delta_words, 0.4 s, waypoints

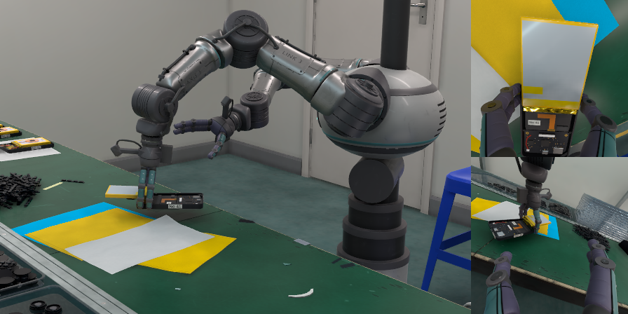R -79 331 1407, -71 24 -67, -70 -41 59, 83, tips 0 -50 96, 8 49 97, -8 49 97. L -157 397 1251, -11 99 -1, -3 1 100, 64, tips 0 39 97, 8 -36 97, -8 -36 97. Camera 1183, 0 25 97, 100 -1 0

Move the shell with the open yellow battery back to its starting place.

R right 0i500500500m500500500 L right 1 down 1 near 93 tipaway 1 ccw 26 close 15t500465494i500528496m500528496
